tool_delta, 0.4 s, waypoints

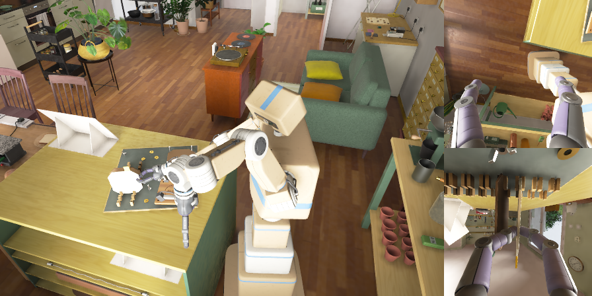R -455 1119 1138, -94 34 -5, 6 0 -100, 0, tips 0 -7 145, 0 7 145. L -117 799 603, 0 100 0, 4 0 100, 126, tips 0 75 146, 0 -74 147. Base. Camera 1241, -1 63 78, 100 1 0

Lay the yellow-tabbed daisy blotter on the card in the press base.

R444500449500500500500t500524485i500464475 L500500500 B500500500
